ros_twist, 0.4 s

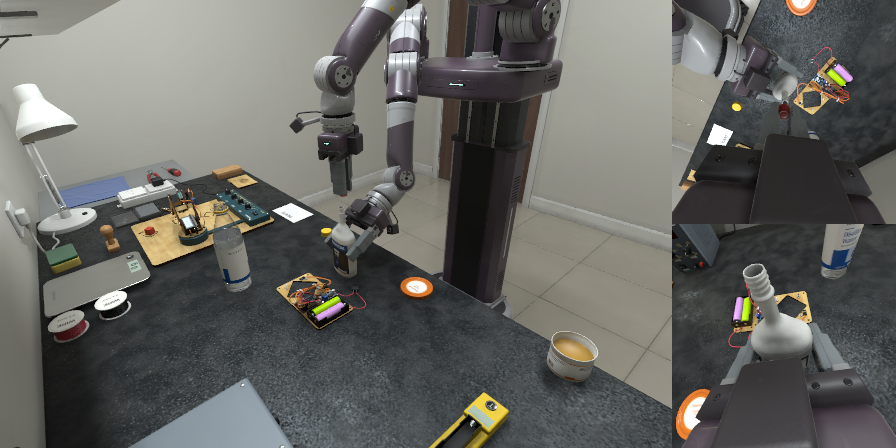R 590 109 830, 86 3 -50, 4 -100 1, 68. L 578 113 981, 0 1 -100, 90 43 0, 16. Camera 1014 700 1286, -51 -72 -47, -79 60 -7

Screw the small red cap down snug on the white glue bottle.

right_twist: {linear: {x: 0.000, y: 0.000, z: 0.000}, angular: {x: 0.00, y: 0.00, z: 0.00}}
right_gripper: {position: 0.058}
left_twist: {linear: {x: -0.005, y: 0.000, z: -0.030}, angular: {x: 0.00, y: 0.00, z: 1.04}}
left_gripper: {position: 0.000}
